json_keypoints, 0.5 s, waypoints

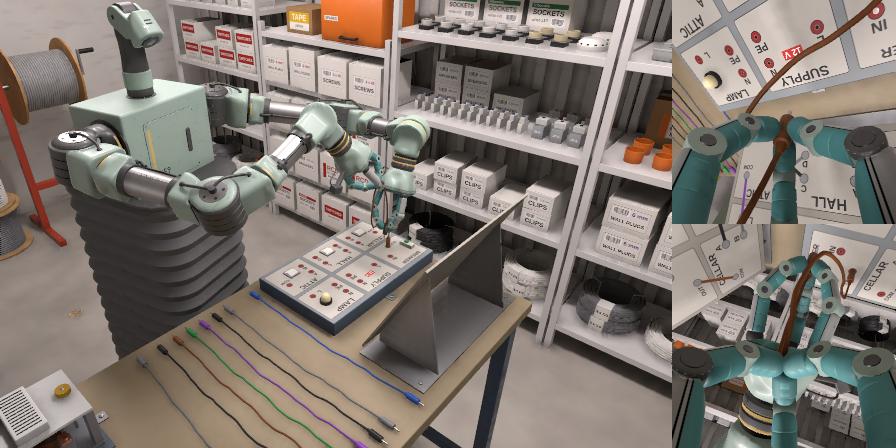R 576 178 307, 38 52 -77, -81 59 0, 0, tips 0 -9 134, 7 4 133, -6 4 134. L 593 203 186, -7 -38 -92, 14 91 -39, 7, tips 0 11 145, 10 -6 145, -10 -5 146. Base. Camera 1012 -833 841, -41 76 -50, 88 47 -1
{"right": {"points": [529.8, 116.5, 398.9, 583.9, 172.5, 307.0, 567.7, 184.4, 306.9], "thumb": [0.0, -8.6, 133.8], "index": [6.5, 3.9, 133.5], "middle": [-6.2, 4.1, 134.2]}, "left": {"points": [602.1, 249.4, 296.2, 595.2, 215.5, 180.4, 591.4, 191.1, 190.9], "thumb": [0.0, 11.4, 145.3], "index": [10.0, -5.8, 145.3], "middle": [-9.9, -5.4, 145.6]}, "base": [0.0, 0.0, 0.000]}

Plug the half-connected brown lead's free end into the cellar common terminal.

{"right": {"points": [529.9, 116.6, 398.9, 600.1, 160.7, 307.1, 551.6, 196.4, 306.9], "thumb": [0.0, -29.6, 132.6], "index": [25.9, 14.7, 132.2], "middle": [-26.4, 14.9, 131.9]}, "left": {"points": [602.1, 249.4, 296.2, 595.2, 215.8, 180.4, 591.4, 191.0, 191.0], "thumb": [0.0, -5.9, 134.7], "index": [-12.7, 7.2, 129.5], "middle": [13.8, 7.4, 128.0]}, "base": [-0.2, 0.0, 0.000]}
